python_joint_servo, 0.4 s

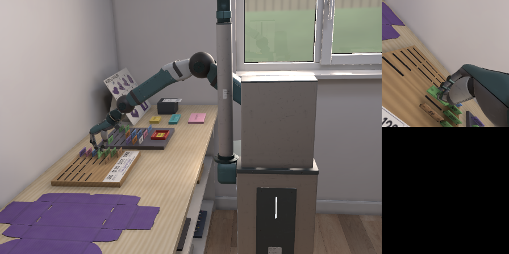R joints -84 46 77 15 -8, 130 719 91, 9 10 -99, 0 99 10, 0, tips 15 39 125, 25 53 126, 7 54 126. Torso joints 532. Base. Camera -1422 96 698, 94 14 -31, 13 -99 -4
arm.servo_j([-1.460, 0.797, 1.339, 0.253, -0.135])
arm.gripper.move(0.000)
arm.move_thumb(0.015, 0.039, 0.125)
arm.move_index(0.025, 0.053, 0.126)
arm.move_middle(0.007, 0.054, 0.126)
torso.move(0.532)
base.move(0.000, 0.000, 0.000)

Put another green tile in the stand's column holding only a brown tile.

arm.servo_j([-1.433, 0.849, 1.328, 0.205, -0.135])
arm.move_thumb(0.017, 0.048, 0.122)
arm.move_index(0.023, 0.048, 0.125)
arm.move_middle(0.006, 0.051, 0.124)
